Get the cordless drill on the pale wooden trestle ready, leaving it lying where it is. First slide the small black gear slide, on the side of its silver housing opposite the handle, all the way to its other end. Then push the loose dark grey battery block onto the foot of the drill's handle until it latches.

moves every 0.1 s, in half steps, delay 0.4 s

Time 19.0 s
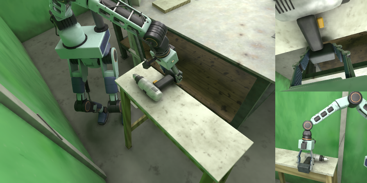C552 R523657393524595520437500578081e432551406

R498520501
R497522499
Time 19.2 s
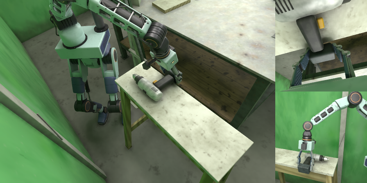C552 R522658392524595520437500578081e432552406

hold
hold
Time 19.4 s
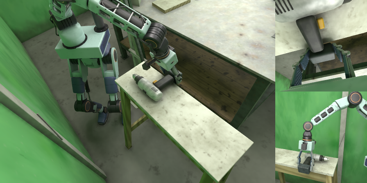C552 R522658392524595519437500578081e432552406

R496526501
R496530501
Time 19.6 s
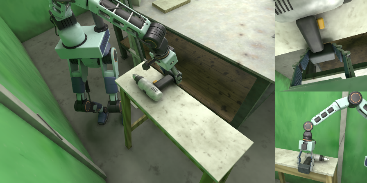C552 R522658392525595519437500578081e432552406

R496534501
R496536501
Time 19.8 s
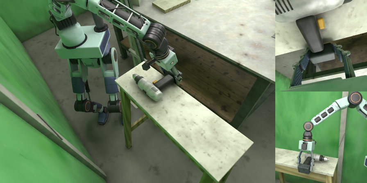C552 R522658392525595520437500578081e432552406

R496540501
R496544501
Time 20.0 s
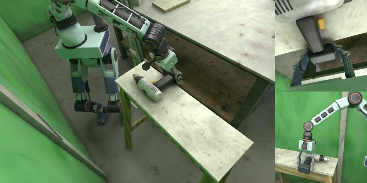C552 R522658392525595519437501578081e432552406

hold
hold
